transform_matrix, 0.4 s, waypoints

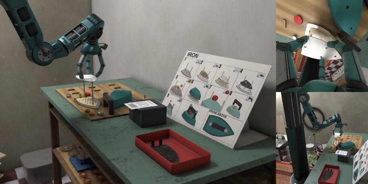R 404 207 147, -2 -1 -100, 11 -99 0, 75, tips 0 -54 153, 22 13 152, -50 29 152. Base. Camera 238 -1181 440, 26 93 -26, 96 -27 1
matrix: 0.994 0.107 -0.016 0.404 0.107 -0.994 -0.007 0.207 -0.017 0.005 -1.000 0.147; gripper: 0.075; thumb: 0.000 -0.054 0.153; index: 0.022 0.013 0.152; middle: -0.050 0.029 0.152
base: 0.000 0.000 0.000

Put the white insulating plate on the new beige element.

matrix: 0.994 0.108 -0.016 0.404 0.108 -0.994 -0.006 0.207 -0.017 0.004 -1.000 0.097; gripper: 0.060; thumb: 0.000 -0.048 0.152; index: 0.012 0.007 0.148; middle: -0.042 0.024 0.152
